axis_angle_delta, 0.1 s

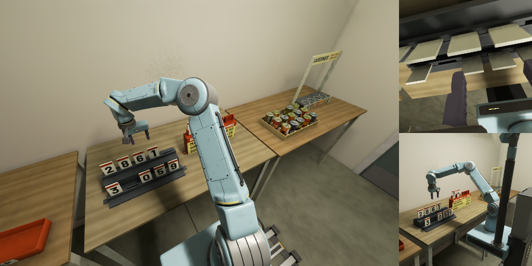R 595 178 1031, -3 0 -100, 1 -100 0, 57. Base. Camera 15 146 1520, 67 -35 -66, -46 -89 0

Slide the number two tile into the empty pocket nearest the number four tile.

position: -0.1 5.3 -1.0; rotation: 0.39 0.82 0.41 0.6
base: 0.0 0.0 0.0
